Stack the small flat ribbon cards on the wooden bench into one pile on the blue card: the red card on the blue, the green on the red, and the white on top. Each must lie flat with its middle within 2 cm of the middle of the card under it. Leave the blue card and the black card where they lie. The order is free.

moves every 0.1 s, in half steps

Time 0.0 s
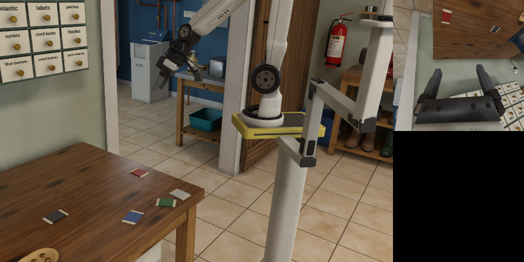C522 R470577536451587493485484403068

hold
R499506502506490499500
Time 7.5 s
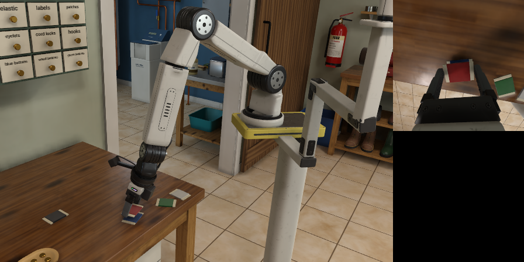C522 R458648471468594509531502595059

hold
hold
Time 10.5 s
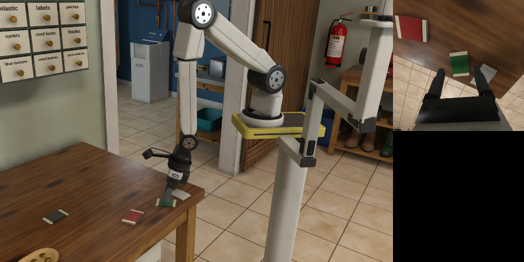C522 R482648491470595501505501600055

hold
R498504499
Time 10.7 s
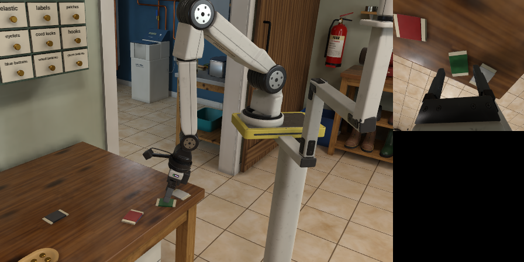C522 R483648491470595500504501600055

R493518500
R489530502
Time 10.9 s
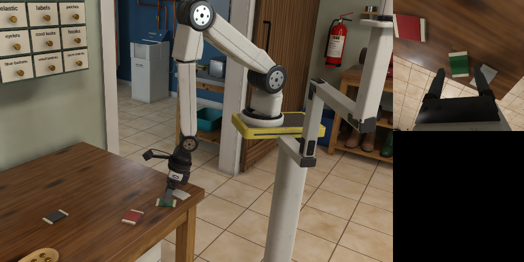C522 R482650491470595501504501600055

R490528503
R494518501
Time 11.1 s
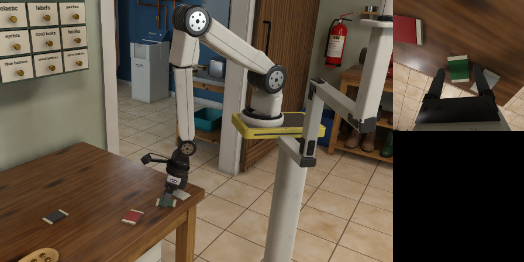C522 R481653491470595500504501600055

R497510500
hold
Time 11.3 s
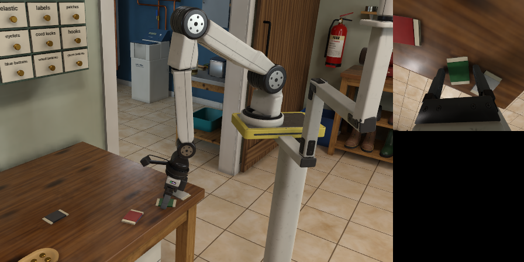C522 R481654491470595501504501600055

hold
R500502500500500500475
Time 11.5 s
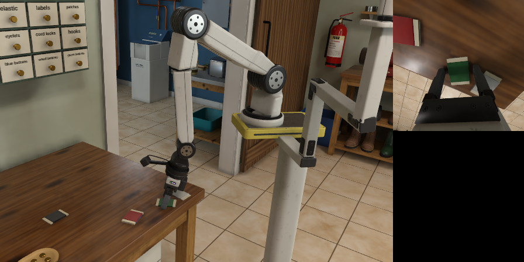C522 R481654491470595501504501600055

hold
hold
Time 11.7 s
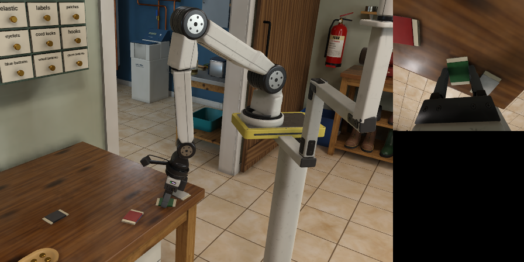C522 R481654491470595501504500600039

R498502499500500500500
hold
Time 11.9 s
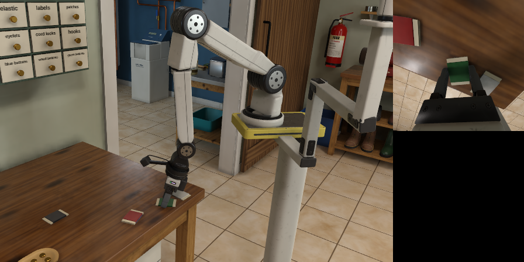C522 R481654491470595501504500600039

hold
hold
